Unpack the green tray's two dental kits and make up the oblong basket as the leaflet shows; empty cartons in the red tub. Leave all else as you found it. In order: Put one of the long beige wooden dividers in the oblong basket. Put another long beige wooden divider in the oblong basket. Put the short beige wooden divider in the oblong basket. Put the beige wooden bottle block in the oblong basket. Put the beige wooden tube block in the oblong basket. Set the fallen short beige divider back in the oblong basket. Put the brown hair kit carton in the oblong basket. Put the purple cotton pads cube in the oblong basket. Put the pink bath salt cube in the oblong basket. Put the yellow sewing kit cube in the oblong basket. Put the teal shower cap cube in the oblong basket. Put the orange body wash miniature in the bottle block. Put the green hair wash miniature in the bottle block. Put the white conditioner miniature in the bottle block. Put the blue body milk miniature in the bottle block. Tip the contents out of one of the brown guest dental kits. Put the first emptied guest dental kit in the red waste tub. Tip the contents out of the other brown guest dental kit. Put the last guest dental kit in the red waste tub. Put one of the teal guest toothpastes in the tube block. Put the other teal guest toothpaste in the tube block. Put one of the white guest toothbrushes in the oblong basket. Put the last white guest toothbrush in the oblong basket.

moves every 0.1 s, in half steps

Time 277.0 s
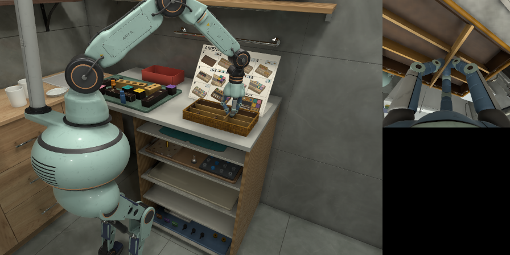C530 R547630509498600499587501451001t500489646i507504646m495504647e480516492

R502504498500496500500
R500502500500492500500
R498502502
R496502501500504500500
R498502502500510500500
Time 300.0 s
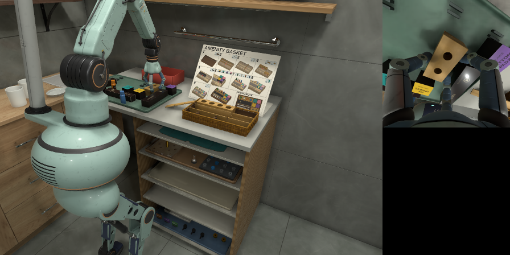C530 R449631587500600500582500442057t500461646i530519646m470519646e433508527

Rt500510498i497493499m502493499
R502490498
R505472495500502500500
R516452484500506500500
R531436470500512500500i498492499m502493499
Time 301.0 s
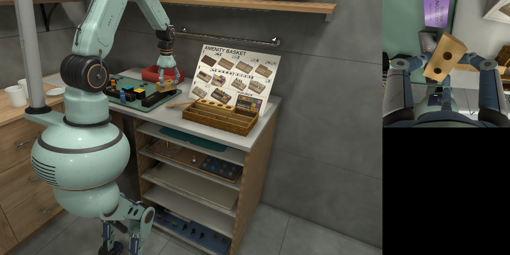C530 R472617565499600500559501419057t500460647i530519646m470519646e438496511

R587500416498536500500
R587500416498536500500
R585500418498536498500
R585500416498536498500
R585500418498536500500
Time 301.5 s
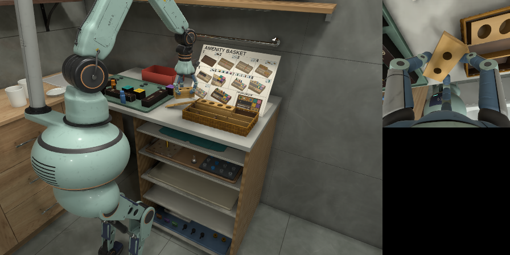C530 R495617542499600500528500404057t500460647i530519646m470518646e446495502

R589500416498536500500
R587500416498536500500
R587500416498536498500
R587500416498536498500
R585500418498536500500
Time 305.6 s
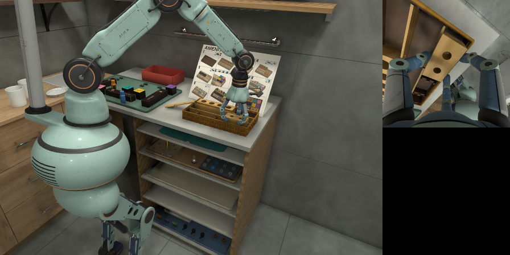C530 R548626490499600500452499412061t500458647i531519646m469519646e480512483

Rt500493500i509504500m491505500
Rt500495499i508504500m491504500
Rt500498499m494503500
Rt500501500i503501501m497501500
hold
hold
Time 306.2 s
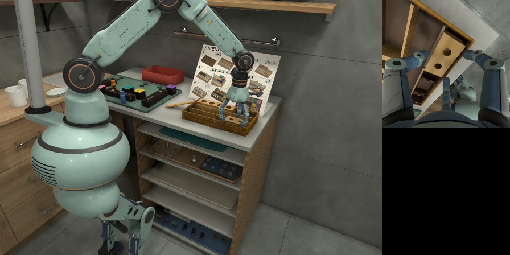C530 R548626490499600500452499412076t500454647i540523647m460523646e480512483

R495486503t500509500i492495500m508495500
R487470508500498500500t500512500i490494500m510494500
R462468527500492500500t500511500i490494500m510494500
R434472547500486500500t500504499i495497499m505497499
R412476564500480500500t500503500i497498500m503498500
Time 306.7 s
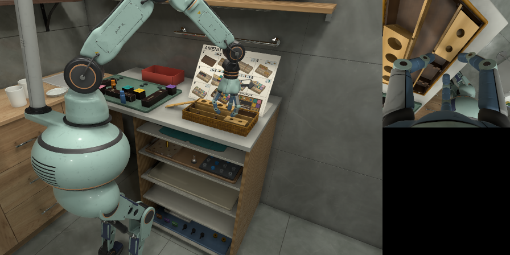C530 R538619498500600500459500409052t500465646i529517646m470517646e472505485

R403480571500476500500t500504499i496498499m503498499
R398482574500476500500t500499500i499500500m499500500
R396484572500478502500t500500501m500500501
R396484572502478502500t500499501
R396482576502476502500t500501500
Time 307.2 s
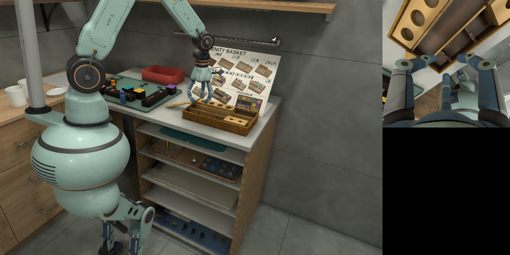C530 R509614518501600500480500402050t500467647i528517646m471517647e453493492

R398482574500476502500
R403484571500478502500
R407484565502480502500
R421486555502482502500
R439490546502486502500
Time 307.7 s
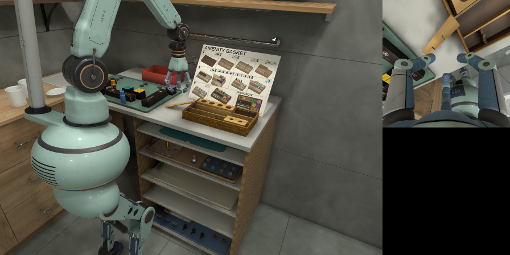C530 R485610535501600500500500400050t500467647i528517646m471516647e438488494

R459494532502490502500
R479496517
hold
hold
hold
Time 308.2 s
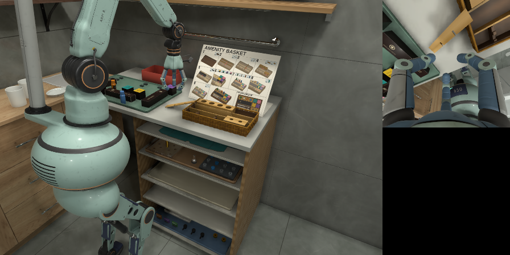C530 R481610538500600500503500400050t500467647i528517646m471516647e436487494

hold
R502504502498482498500t500494500i505503500m495503499
R501506504496464497500i506503500
R503510507497444495500m496503500
R503512507495428493500
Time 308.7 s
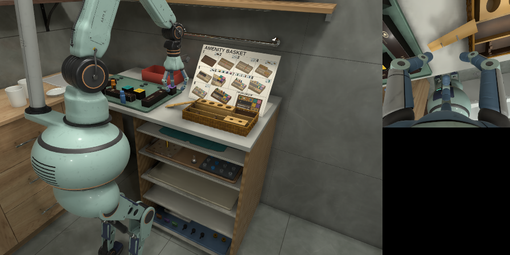C530 R481611539502600499528498404060t500462647i533519646m467519646e436488496

R503514507495420493500
R505516507495414495500
R505516507491412495500
R505516507491410495500
R503516508489412494500
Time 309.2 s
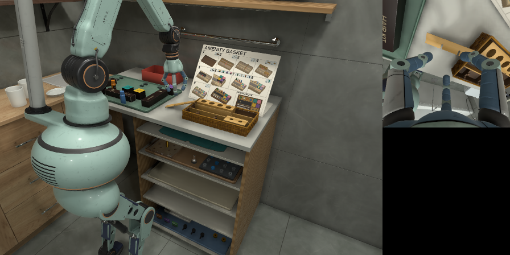C530 R483616541511599496592489463062t500461647i534520646m466520647e437489499

R503516507487412494500
R503516507486414496500
R505516509484414496500
R505516509484414496500
R503516507482412495500
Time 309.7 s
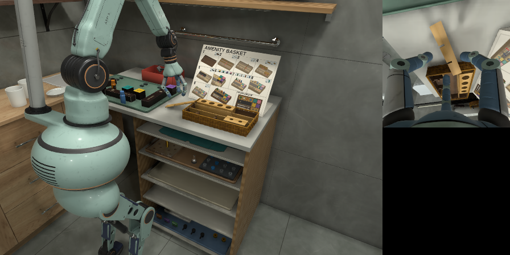C530 R484620543519598494591485538062t500461647i534520646m466520647e438492503

R503516507480414497500
R505516507478414497500
R505516507480422497500
R503518507482434497500
R501516504486450498500
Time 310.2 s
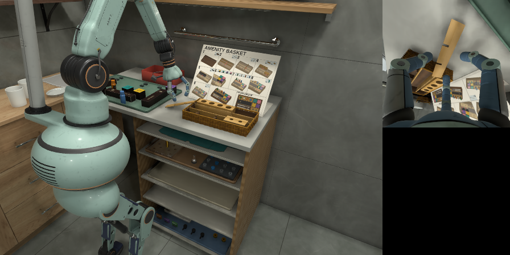C530 R485625545527596493535497594062t500461647i534520646m466520647e439494507

R502512502490468499500
R502506502494484499500
hold
hold
hold
hold
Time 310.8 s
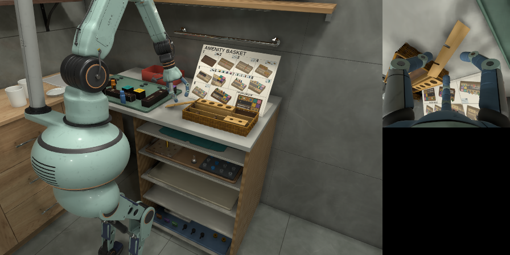C530 R486626545528596493524500597062t500461647i534520646m466520647e440495508

R502512498
R506526499
R508530499500500498500
R508528499
R506522499
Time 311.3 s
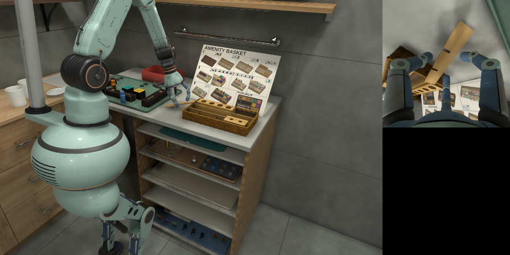C530 R487632545529595493524500597062t500461647i534520646m466520647e442498512

R507518497
R504510499
hold
hold
Rt500506500i495497500m505497500
Rt500512500i490494500m510493500
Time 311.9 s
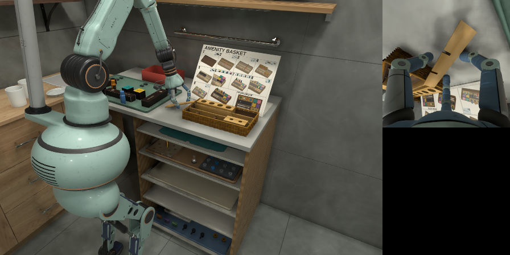C530 R488634545529595493524500597056t500465647i532518646m469518647e444500513

Rt500512500i490494500m511493500
Rt500501500i496498500m504498500
Rt500503499i496498499m505497498
Rt500506498i495496498m505496498
Rt500506498m505497498
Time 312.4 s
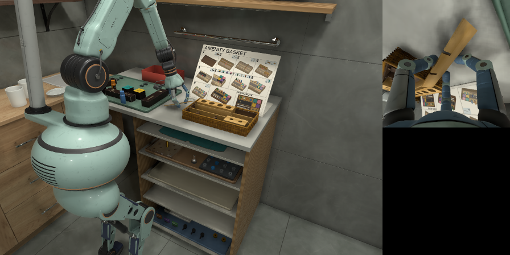C530 R488634545529595493524500597034t500475646i522513645m479512646e444500513

Rt500505498i495497498m505497498
Rt500504499i496498499m504498499
Rt500497501i502501501m498501501
Rt500500501i499499500m501499500
Rt500498501i502501501m498501501
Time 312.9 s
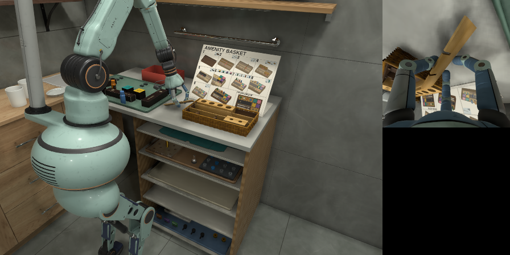C530 R488634545529595493524500597029t500476645i520511645m481511645e444500513

Rt500503499i497498499m503498499
Rt500498501i503502502m497502502
Rt500501500i498499500m501499500
Rt500503500i496498499m504498499
Rt500501500i499500500m501499500
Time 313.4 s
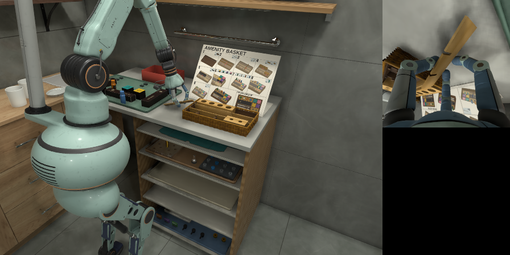C530 R488634545529595493524500597025t500478645i518510645m483510645e444500513

Rt500503499i496498499m504498499
Rt500501500i498499500m501499500
R502500498t500498501i503502501m496502501
R506500499
R506500499
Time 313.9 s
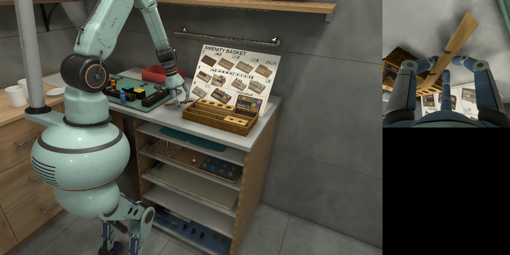C530 R489634545529595493524500597029t500477646i519511646m481511646e444500513

Ri502501501
hold
R500500500
R502500500
R504500501
R506500501498500500500
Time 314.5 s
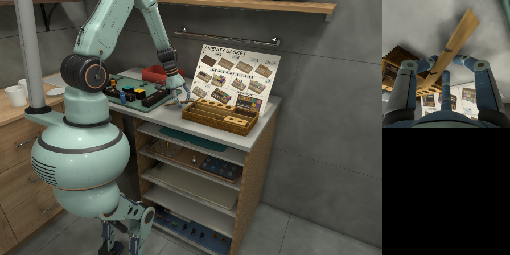C530 R490634545529595493524500597031t500476646i521512647m480511646e444500513

R506500499
hold
R502498500
hold
hold
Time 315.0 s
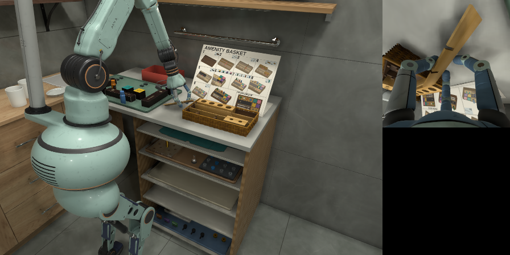C530 R490634545529595492524501597031t500476646i521512647m480511646e445500513

Rt500497500i502501500m497502500
Rt500485500i512507500m487508500
Rt500484500i513508500m486508500
Ri511506500
hold
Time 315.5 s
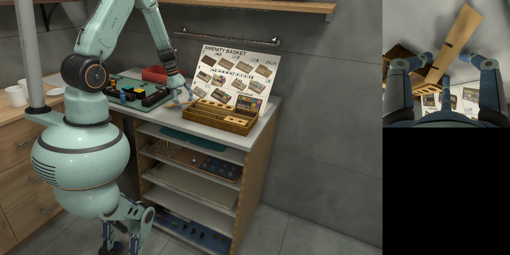C530 R490634545529595492524501597060t500461647i532519647m467519646e445500513

Rt500499500
hold
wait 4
R496488501
R492476501
R492472501
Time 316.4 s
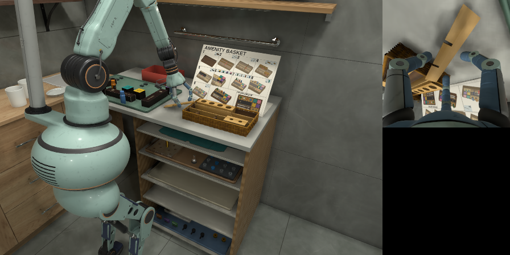C530 R490631545529595492524501597064t500460647i535520647m465520646e443499512

R493476503
R496488501
hold
R500498500
hold
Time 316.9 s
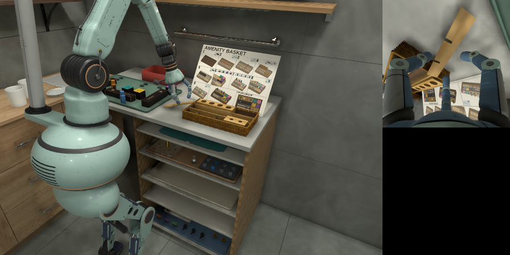C530 R489628545529595492524501597064t500460647i535520647m465520646e441497510

R502496500t500505500i495497500m504498500
R517482494499492504500
R536468487499480510500t500505500
R558470478498464516500t500503500i497498500m504498500
R577480473497452522500t500503500i496498499
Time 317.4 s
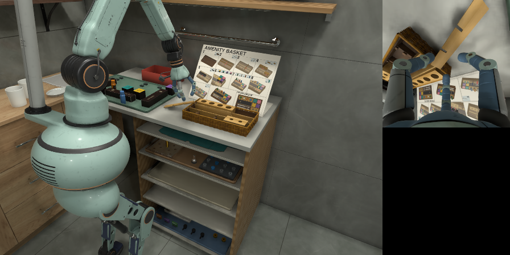C530 R494623543525597494514502599054t500465646i530517647m469518646e444495505

R590488469498446524500t500501500i498499500m501500500
R598496466500440524500t500504499i494497498m504497499
R600500464505436523500t500500501i501500500m500499500
R609502461509430524500t500499500
R620502457511424524500i503502501m499501501
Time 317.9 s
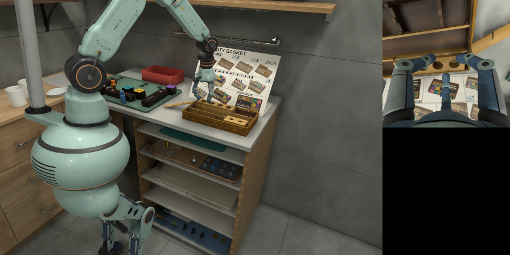C530 R522621533501600504454497589048t500468647i527515646m472516646e463503500

R619504459515426522500
R607504463517432519500
R583506470516446514500
R556508480511464508500
R528506490506482503500
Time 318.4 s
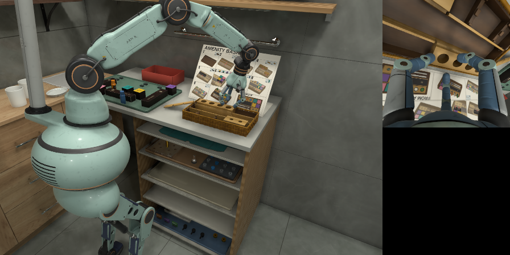C530 R547622524479597512417476550050t500467646i528517646m471517647e485524494

R508502497502494500500
hold
hold
hold
R500500500
R500504500
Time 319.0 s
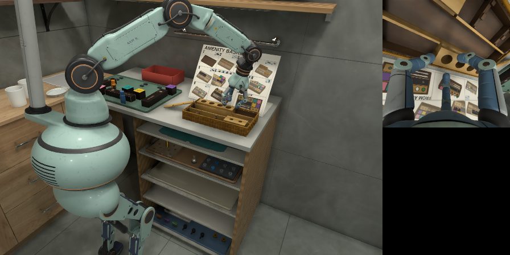C530 R548623524479597512415476547050t500467646i528517646m471517647e486526493

R500508500
R498512500
R500512500
R500512500
R500510500
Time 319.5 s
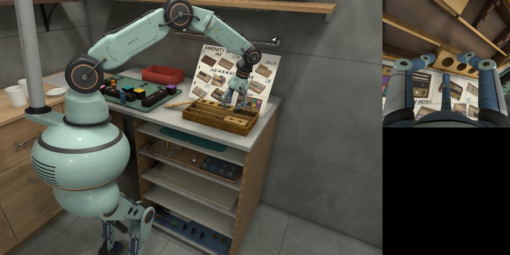C530 R548625524479597512415476547050t500467646i528517646m471517647e487527494

R500510500
R500510500
R500508500
hold
hold
R498502502
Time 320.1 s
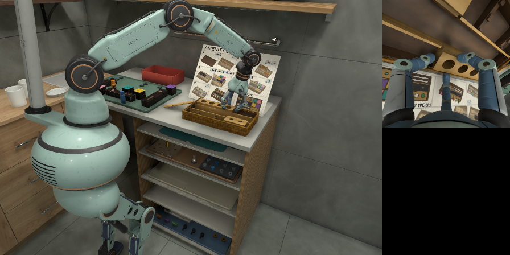C530 R548627524479597512415476547050t500467646i528517646m471517647e487528494

R496502501
R495502503
R495502503
R493502503
R493502503
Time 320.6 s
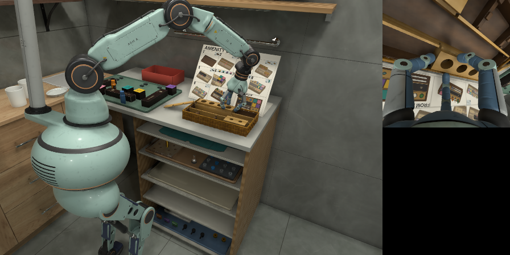C530 R547627525479597512415476547050t500467646i528517646m472516646e486527494

R493502503
Rt500501500
Rm499502501
hold
hold
R502482498m499502501
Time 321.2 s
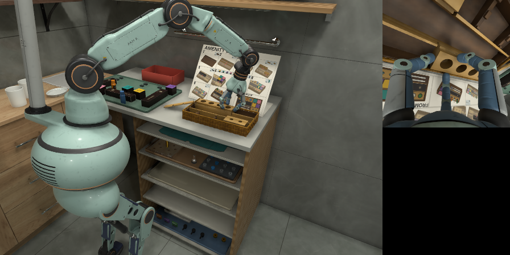C530 R546627525479597512415476547050t500466647i528517646m472516647e486526494

R507462497t500502500
R504454499t500501500
R502458500m500499499
R502474500
Rt500499500
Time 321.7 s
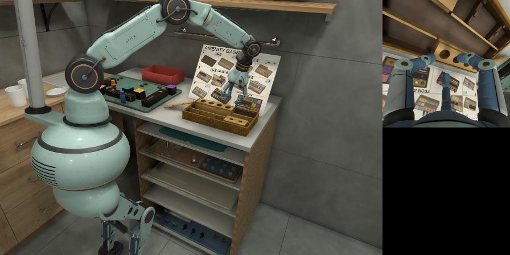C530 R547618525479597512415476547049t500468646i528517646m471516646e484523493

hold
hold
hold
R498486500
R498472498498504500500
R499470492494524499500
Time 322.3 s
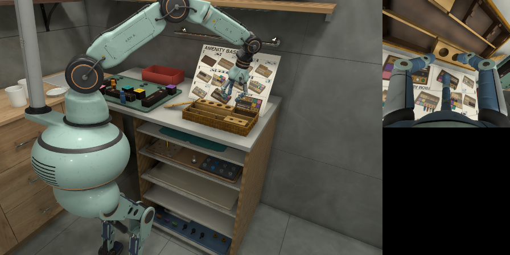C530 R547614524480597511417477551050t500467647i528517646m471516646e483521493

R498478486488544500500
R497486481484564498500
R495494477482578495500
R494498473482584495500
R496500473482588495500
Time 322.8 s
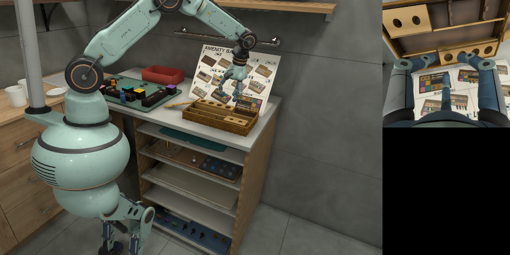C530 R546611519488599508461488591050t500467646i528517646m471516646e478513491

R496500473485588494500
R496500473487588492500
R494500471489590492500
R494506473491590493500
R496512473494588489500
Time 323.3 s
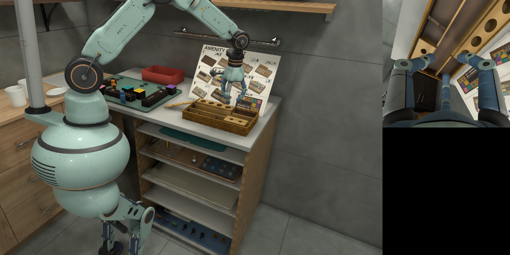C530 R545612510501600502550498587050t500467646i528517646m471516646e473507490

R496516473494588487500
R496516473496588487500
R496518475498588488500
R496520475500584486500
R496520475502580486500
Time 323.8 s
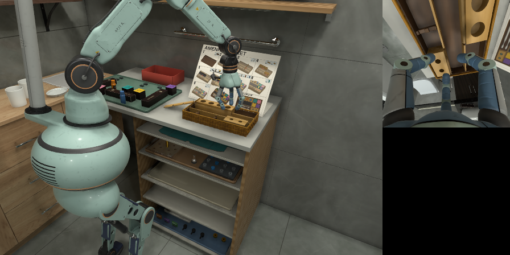C530 R544617503512599495597490523050t500467647i528517646m471516646e470504489

R495518477504574486500
R495516479504568484500
R495516479504564484500
R497514481504560486500
R498510486504548488500
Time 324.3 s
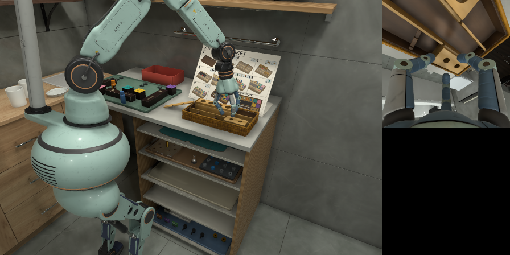C530 R544622497520597489590478463050t500467646i528517646m471516646e468503489

R497508492503534492500
R499504496503518496500
hold
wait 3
R500502500
R502506498
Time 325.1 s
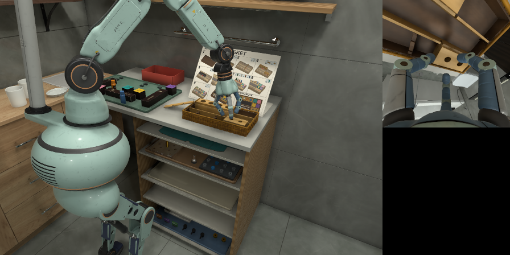C530 R544623496521597488585476453050t500467646i528517646m471516646e468503489

R502510498
R502512500
R500512500
R500512500
R500510500
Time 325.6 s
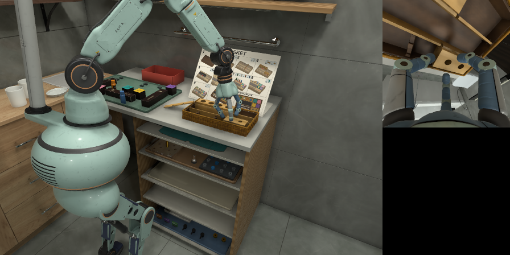C530 R544626496521597488585476453050t500467646i528517646m471516646e470504489

R500508500
R500508500
R500508500
hold
hold
R500500500m500500501
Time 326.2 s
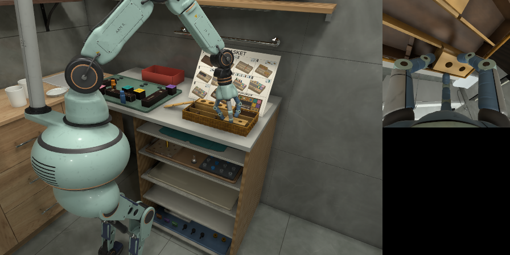C530 R544627496521597488585476453050t500467647i528517646m471516646e471505490

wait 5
R502502500
R504502499
R507502497m500501500
R507502495
R507502495
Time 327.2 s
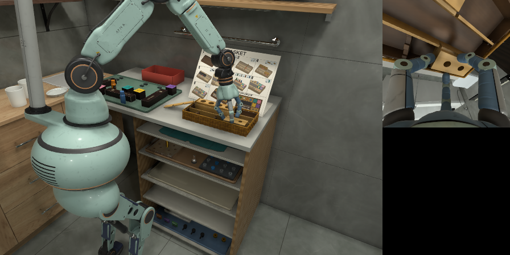C530 R545627495521597488585476453050t500467647i528517646m472516646e471506489

R507500497
R507500497
Rt500501500
hold
hold
R495482503
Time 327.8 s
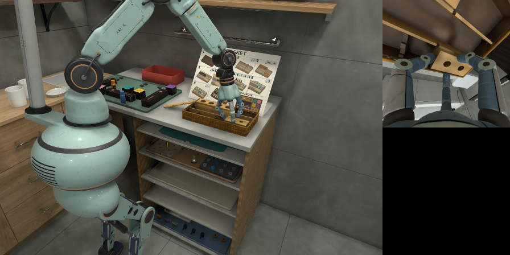C530 R546627495521597488585476453050t500467647i528517646m472517647e472506489

R493462503
R495452503
R498458502
R500474500
hold
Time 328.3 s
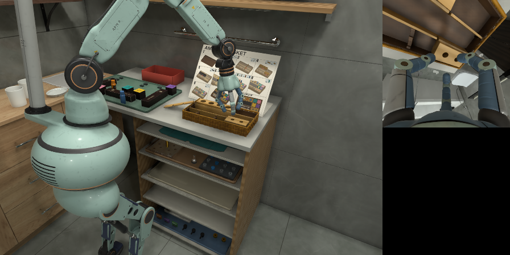C530 R545618495521597488585476453050t500467647i528517646m472517647e467501488

hold
hold
hold
R490484511492484503500t500505500i492495500m504497500
R476470525483468508500
R458474540474448512500t500505500i496497500m504497500
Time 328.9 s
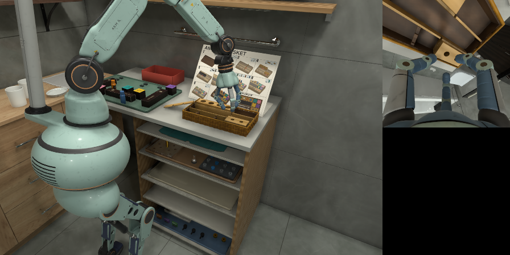C530 R544615497521597486589475461044t500470647i525515647m473516647e464500489

R444488550467432519500t500505500i497498500m504497500
R439496558462424525500t500505500i498499500m504497500
R436500561459420530500t500501499i497499499m502499499
R436502561461422535500t500505498i493496497m507497497
R434502563462424539500t500502499i498499499m503499499
